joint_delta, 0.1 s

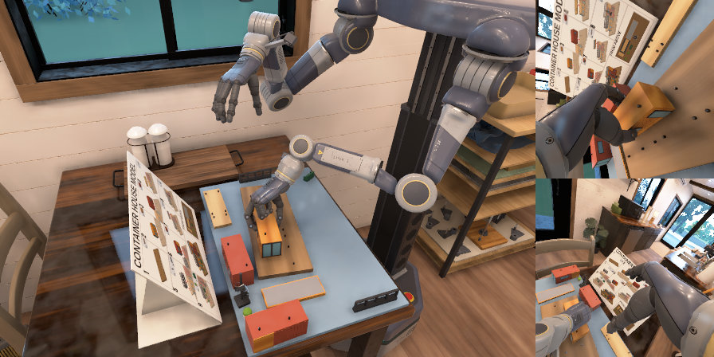R joints 27 53 -33 107 45 -92 21, 533 -106 387, 14 30 -94, 93 29 23, 96, tips 15 -12 123, 21 106 124, 4 106 125, -13 107 122, -28 104 102. L joints 2 37 -66 76 -7 -76 34, 526 -9 86, 15 37 -91, -93 38 0, 51, tips 15 -14 124, 24 -80 126, 6 -80 125, -10 -43 56, -22 -42 51. Torso joints 638. Base. Camera 919 585 787, -44 -66 -61, -84 55 1

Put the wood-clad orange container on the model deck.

L500497499495498505502485t501479496i499511499m500511498r500500500l501501501 B500500500
